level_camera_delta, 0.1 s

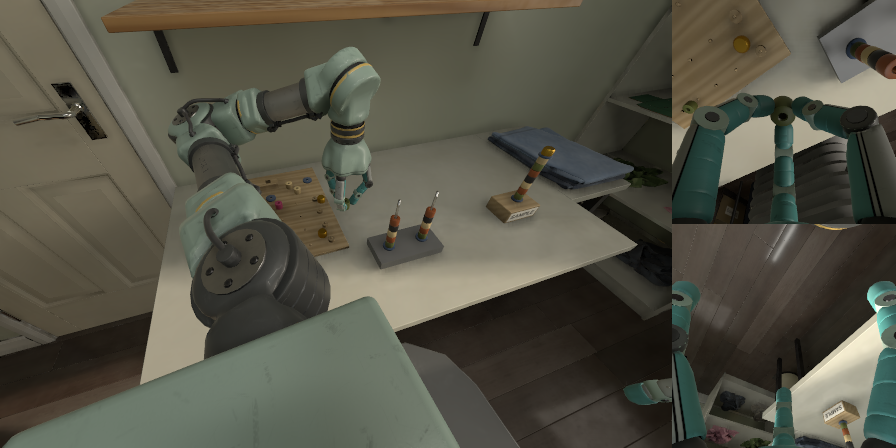R 408 324 49, 0 100 0, -38 0 92, 142, tips 0 -82 147, 71 41 147, -71 41 147. L 20 370 431, 0 100 0, 97 0 24, 18, tips 0 16 146, 16 -9 146, -14 -8 146. Base. Head 67 46. Camera 551, 0 72 70, 100 0 0

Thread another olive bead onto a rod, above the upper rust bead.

R500500501 L560459506500500500485t500493497i492506496m508504496 E499500
